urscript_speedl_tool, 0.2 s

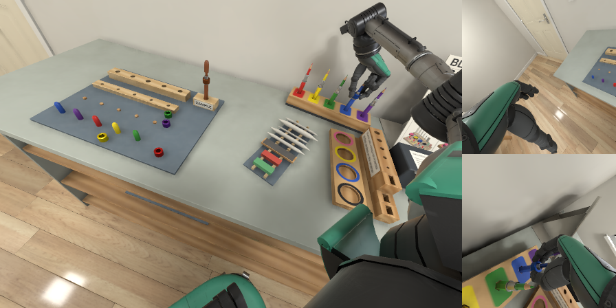R 471 290 558, 1 99 -15, 100 0 7, 15, tips 15 31 124, 24 61 125, 6 62 126, -10 41 57, -22 42 51. L -450 -86 94, 0 100 0, 76 0 -65, 96, tips 15 12 123, 21 -106 124, 4 -106 125, -13 -107 122, -28 -104 102. Base. Head -32 39. Camera 1204, 9 76 64, 99 -12 0

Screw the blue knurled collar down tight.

speedl(in_tool([0.001, 0.001, -0.002, -0.08, 0.00, -0.53]), a=5) # right
rq_move(213) # right
set_thumb([-0.002, -0.038, 0.010]) # right
set_index([0.003, 0.018, 0.003]) # right
set_middle([0.002, 0.028, 0.010]) # right
set_ring([0.006, -0.006, 0.005]) # right
set_little([0.000, 0.000, 0.000]) # right
speedl(in_tool([0.000, 0.000, 0.000, 0.00, 0.00, 0.00]), a=5) # left
rq_move(0) # left
set_thumb([0.000, 0.000, 0.000]) # left
set_index([0.000, 0.000, 0.000]) # left
set_middle([0.000, 0.000, 0.000]) # left
set_ring([0.000, 0.000, 0.000]) # left
set_little([0.000, 0.000, 0.000]) # left
set_base([0.000, 0.000, 0.00])
set_head([0.00, 0.00])
